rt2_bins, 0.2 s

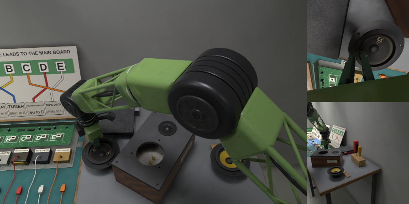R 990 284 51, -1 -1 -100, -99 10 1, 17. Base. Camera 423 446 840, 55 -42 -72, -63 -78 -2

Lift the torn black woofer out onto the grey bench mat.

0 127 127 151 128 128 128 213 128 128 128
